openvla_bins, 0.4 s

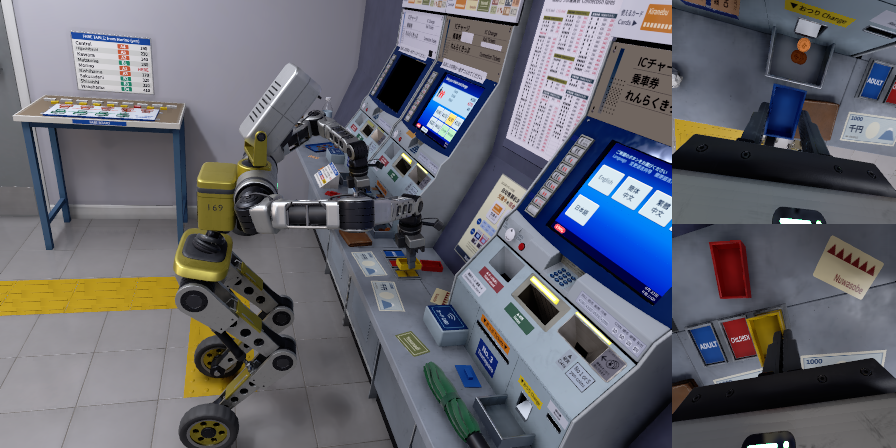R 236 125 1440, 9 87 48, 22 46 -86, 2. L 94 -73 1681, 10 87 49, 21 46 -86, 41. Base. Camera 778, 11 -89 -44

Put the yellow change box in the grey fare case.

128 138 133 128 128 128 0 128 128 128 128 128 128 89 128 128 128
